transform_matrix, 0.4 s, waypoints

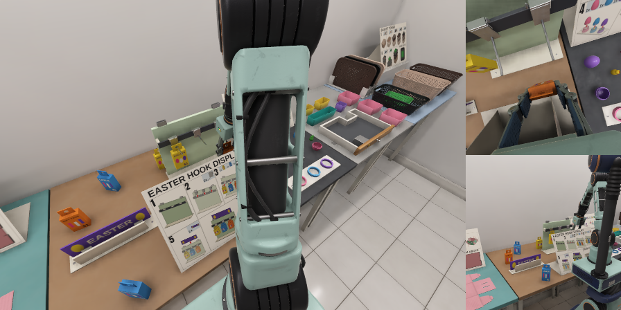R 465 -201 173, 23 0 -97, -2 -100 -1, 54. Base. Camera -12 90 694, 60 -40 -70, -55 -83 0
matrix: 0.972 -0.015 0.233 0.465 -0.016 -1.000 0.002 -0.201 0.233 -0.006 -0.973 0.173; gripper: 0.054
base: 0.000 0.000 0.000

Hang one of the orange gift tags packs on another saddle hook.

matrix: 0.971 -0.003 0.239 0.497 -0.003 -1.000 0.001 -0.238 0.239 -0.002 -0.971 0.174; gripper: 0.049
